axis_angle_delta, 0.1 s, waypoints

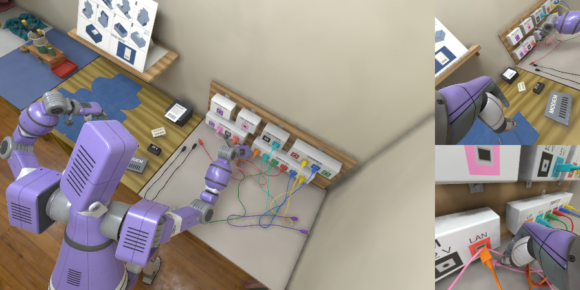R 661 -434 54, 47 18 -87, 35 -94 0, 0, tips 16 42 125, 17 52 126, 6 43 67, -10 41 59. L 459 220 264, 0 -1 -100, -82 57 -1, 15, tips 15 -25 124, 15 -68 125, 6 -43 75, -10 -40 67. Base. Camera -63 -382 1251, 51 5 -86, 27 -96 10

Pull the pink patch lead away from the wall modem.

right position: -0.9 0.0 4.1; rotation: 0.00 -0.39 -0.92 0.2; thumb: 0.1 1.3 -0.5; index: 0.2 -1.2 -0.5; middle: 0.0 0.1 -0.3; ring: 0.0 0.1 -0.2
left position: 0.0 0.0 -0.1; rotation: -0.67 -0.56 0.48 0.2; gripper: 1.6; thumb: 0.0 0.1 0.0; index: 0.1 0.0 0.0; middle: 0.0 0.0 0.0; ring: 0.0 -0.1 -0.1
base: 0.0 0.0 0.0
